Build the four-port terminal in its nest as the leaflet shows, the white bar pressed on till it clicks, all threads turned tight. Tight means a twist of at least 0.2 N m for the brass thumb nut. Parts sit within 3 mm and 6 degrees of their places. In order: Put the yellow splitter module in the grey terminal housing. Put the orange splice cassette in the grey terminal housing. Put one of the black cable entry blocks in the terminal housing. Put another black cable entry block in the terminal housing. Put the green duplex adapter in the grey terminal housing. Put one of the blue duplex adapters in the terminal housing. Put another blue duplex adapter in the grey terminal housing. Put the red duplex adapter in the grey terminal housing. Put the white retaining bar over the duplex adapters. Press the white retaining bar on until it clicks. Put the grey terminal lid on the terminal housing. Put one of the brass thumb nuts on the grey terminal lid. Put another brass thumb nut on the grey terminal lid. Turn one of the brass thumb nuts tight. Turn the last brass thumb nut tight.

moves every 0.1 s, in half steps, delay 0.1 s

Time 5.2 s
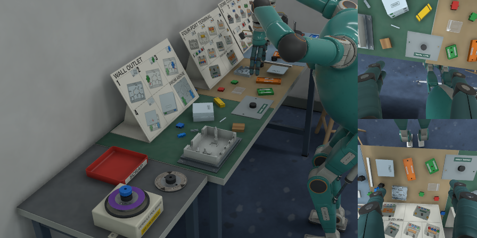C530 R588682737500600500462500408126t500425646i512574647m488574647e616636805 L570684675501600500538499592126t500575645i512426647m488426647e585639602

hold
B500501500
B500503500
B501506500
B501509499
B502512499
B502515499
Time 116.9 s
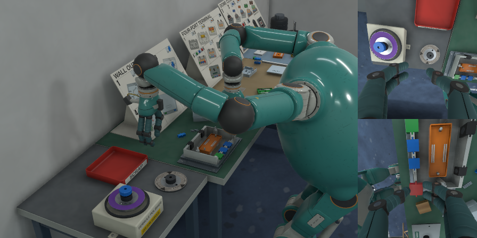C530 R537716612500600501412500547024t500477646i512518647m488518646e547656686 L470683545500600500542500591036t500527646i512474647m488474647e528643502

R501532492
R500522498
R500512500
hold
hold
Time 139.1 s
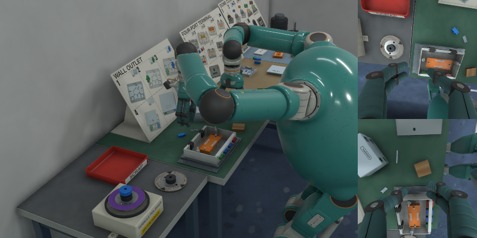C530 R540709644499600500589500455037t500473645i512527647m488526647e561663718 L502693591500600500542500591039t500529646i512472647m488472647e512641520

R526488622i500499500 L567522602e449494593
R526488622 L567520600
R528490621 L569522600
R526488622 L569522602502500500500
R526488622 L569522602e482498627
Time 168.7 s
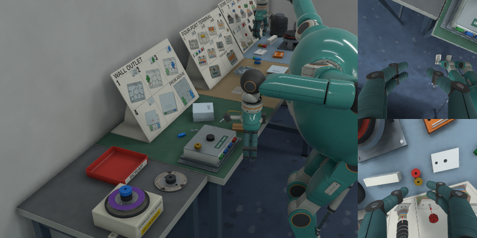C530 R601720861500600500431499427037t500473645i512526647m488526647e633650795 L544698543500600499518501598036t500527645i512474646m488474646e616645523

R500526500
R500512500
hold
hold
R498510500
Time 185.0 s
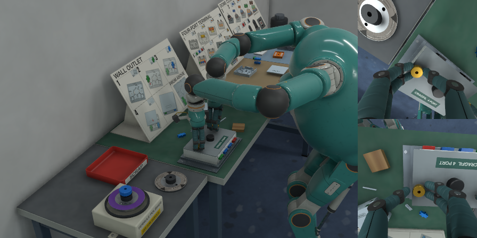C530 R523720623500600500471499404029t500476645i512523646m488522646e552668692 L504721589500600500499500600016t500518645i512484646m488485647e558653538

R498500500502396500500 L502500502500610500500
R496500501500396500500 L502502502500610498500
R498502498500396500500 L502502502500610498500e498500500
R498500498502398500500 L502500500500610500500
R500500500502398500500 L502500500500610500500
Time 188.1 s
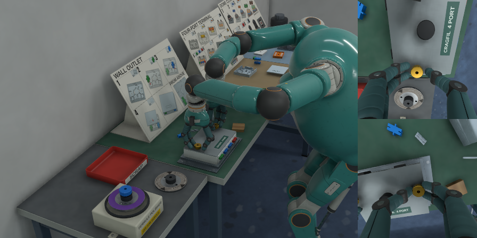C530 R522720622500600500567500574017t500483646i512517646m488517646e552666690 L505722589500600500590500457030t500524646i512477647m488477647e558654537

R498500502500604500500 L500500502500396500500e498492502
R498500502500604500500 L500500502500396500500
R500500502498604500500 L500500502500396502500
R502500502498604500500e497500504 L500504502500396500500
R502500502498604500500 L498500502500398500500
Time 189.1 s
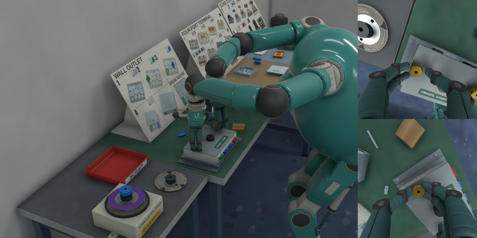C530 R522720623500600501543501410017t500483646i512517646m488517646e552667690 L505721590500600500505500600030t500524646i512477647m488477647e558653538

R500500500498604500500 L498500500500396502500e500494500
R500500500500604500500 L498500498502396500500
R502500500500604500500 L498500498502396500500
R502500500498604500500 L500502498500396500500
R502500498498604500500e496500502 L500500500500396500500
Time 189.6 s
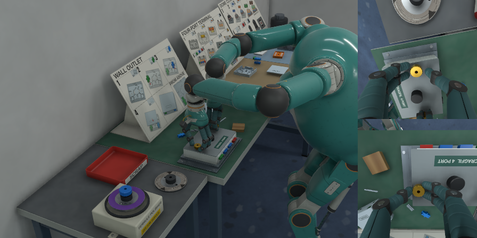C530 R523720623500600501448501414017t500483646i512517646m488517647e553668690 L504721589500600501419500559030t500524646i512477647m488477647e558653538

R502500498498604500500e496496499 L500500500500396500500e500494502
R500500498500606500500 L500500498500396500500
R500500498500604500500 L500496498500398502500
R500500498498604500500 L501502496500398500500
R500500498498604502500 L500500498500396500500
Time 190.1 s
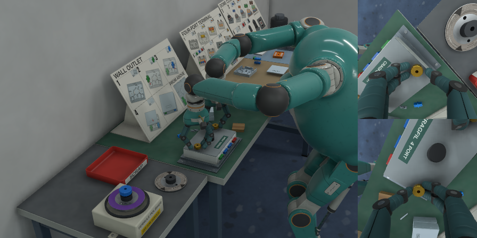C530 R523720622501600500400501496017t500483646i512517646m488517647e552668690 L504721589500600500406500466030t500524646i512477647m488477647e558652538

R500500498500604500500e502500498 L500500500500396500500
R500500498500604500500 L502500500500396500500
R500500500500604500500e500502498 L502500498500396502500e502492500
R498500500498604500500 L502500498500396502500
R498500500498604500500 L502500500502396500500
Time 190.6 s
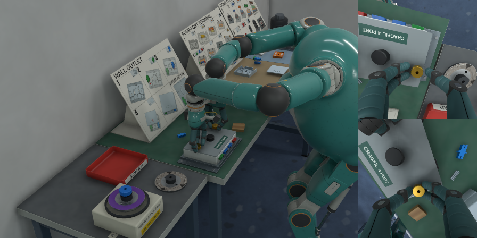C530 R523720622501600500442500581017t500484646i512517646m488517647e552669690 L505722589500600499477499403030t500524646i512477647m488477647e558651538

R498500500500604500500e502500500 L502500502502396500500
R498500500500582500500 L500500500500420500500
R500500500500540502500 L500500500500462500500
L502502500500490500500
hold
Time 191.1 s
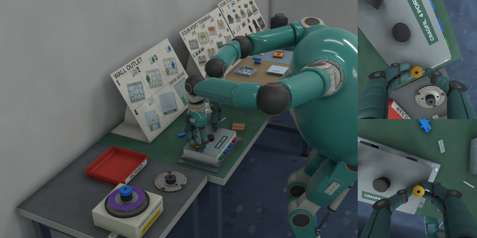C530 R522720622500600500514500599017t500483646i512517646m488517647e553670690 L505721589500600500550500414030t500524646i512477647m488477647e559651538

L500500500
Rt500506498i500496499m500496499 Lt500495500i500505500m500506500
Rt500499500i500499500m500499500
Rt500498500i500502500m500502500 Lt500495500m500506500
Rt500497500i500503500m500503500 Lt500495500i500505500m500506499
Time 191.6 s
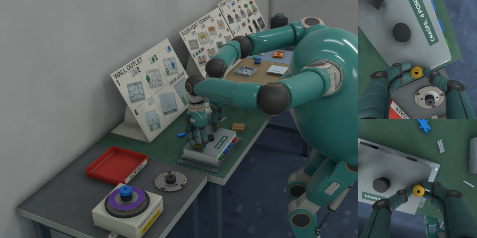C530 R522720622500600500514500599019t500482646i512518647m488518647e553670690 L505721589500600500550500414021t500520646i512481647m488482647e559651538

R500500500t500497500i500504500m500504500 Lt500495500i500505500m500506499
Rt500494500i500505500m500505500 Lt500499500i500505500m500501499
Rt500495500i500503500m500503500 Lt500497499i500501500m500503499
Lt500493497i500504498m500506498
Lt500489495i500506497m500509497
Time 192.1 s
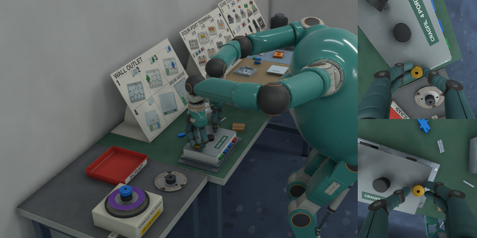C530 R522720622500600500514500599030t500476646i512523647m488522647e553670690 L505721589500600500550500413018t500519646i512484647m488483647e559651538

Rt500500499 Lt500491497i500505498m500507498
R500500500500476500500 L500500500500524500500i500505498m500507498
R500498502500434500500 L500498500500566500500
R502498502502406498500 L498498500500594500500
R502500502502398498500 L498498500500602500500e498498502
R502500500500396500500 L498500500498604500500
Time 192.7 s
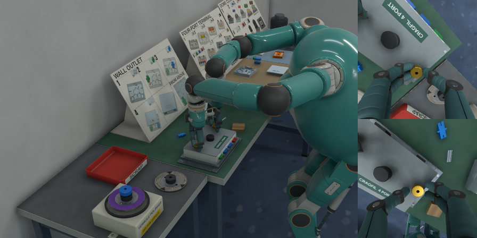C530 R523720622501600500463500593030t500476645i512523647m488522647e552670690 L505721589500600500500500400017t500518646i512484646m488483647e559651538

R500500502500396500500 L498498502498604500500
R500500502502396500500e498492502 L498498502500604500500
R500500502502396500500 L498500502500604498500t500490496i500507498m500508497
R500500502500396500500 L498500502500604500500t500489496m500509497e498498502
R500498502500396500500 L498498502500604500500t500488496i500508498
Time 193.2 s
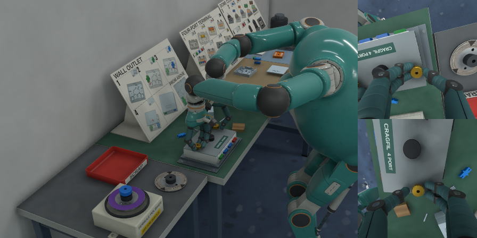C530 R523720622501600500405500530030t500476645i512523647m488522647e552669690 L504722589500600500423500436017t500518646i512484646m488483647e558652538

R500500502502396500500 L498498502500604500500i500508497
R500502502502396500500 L500500502500604500500
R498500500500396500500 L501500504500604500500
R498500502500396500500e498492502 L501500504498604500500
R498500502502396500500 L500500502498604500500
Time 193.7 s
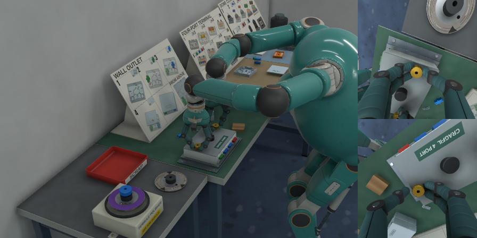C530 R523720623500600500423500437030t500476645i512523647m488522647e552668691 L504722589500600500404500529016t500517646i512484646m488483647e558653538

R498500502502396500500 L502498502500604500500e502498500
R500500500502396498500 L502500502500604498500
R498498500502396500500 L502500502500604498500
R498500500500396500500 L502498502500604500500
R498500500500396500500 L502500502500604500500e502498500
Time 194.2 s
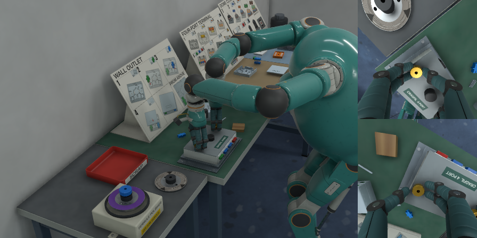C530 R522720623500600501510501401030t500476645i512523647m488522647e552667691 L504722589500600500472500596016t500517646i512484646m488483647e558653538

R500500500502398500500 L502500500500604500500
R500500500502396500500 L502498500500604500500
R500502498502396500500e500494498 L502500500500604500500
R498500498502396500500 L502500498498604500500
R500498498500396500500 L502498498498604500500e502498500
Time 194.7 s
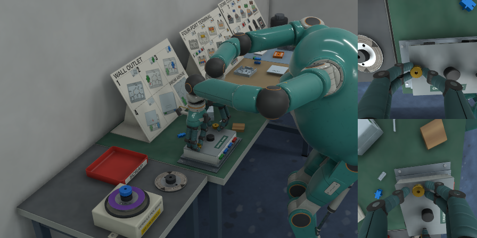C530 R522720623499600500593501463030t500476645i512523647m488522647e552667691 L505722590500600500572500570016t500517646i512484646m488483647e558654537

R502498498500396500500 L502500498500604498500t500491496i500507498m500509497
R500500498502396500500 L500500498500604498500t500490496i500508498
R500502498502396500500 L500500498500604500500i500508497m500510496
R502500498500396500500e498494500 L500500498500604500500t500489496e502496500
R502500500500396500500 L500500498500604500500
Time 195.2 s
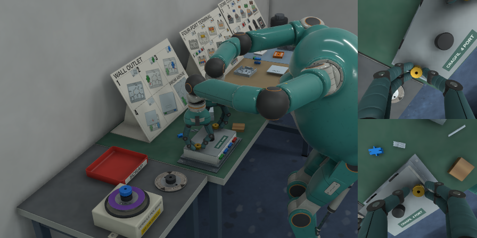C530 R522720622500600500587500549030t500476645i512523647m488522647e552667690 L505722589500600500599500488016t500517646i512484647m488483647e558654537

R500500500502420500500 L500498498500580500500
R500500500502462500500 L500498498500538500500
R500500500500490500500
R500500500 Lt500491496i500507497m500508497
Lt500492497i500506498m500507498
